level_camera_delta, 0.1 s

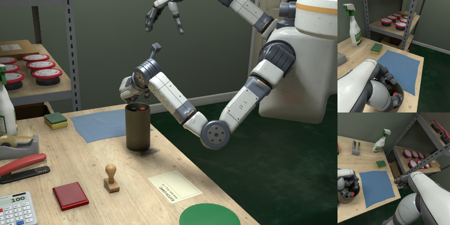R -11 225 1290, 0 100 0, -95 0 32, 96, tips 15 -12 123, 21 106 124, 4 106 125, -13 107 122, -28 104 102. L -87 437 1213, 30 74 60, 91 -3 -42, 13, tips 15 -27 124, 15 -67 125, 6 -44 70, -10 -41 61, -22 -40 55. Camera 624, 1 38 93, 100 -2 0

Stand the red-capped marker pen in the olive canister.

R500500500 L502458480500500500513t500508500i500491500m500500502r500500502l500500501
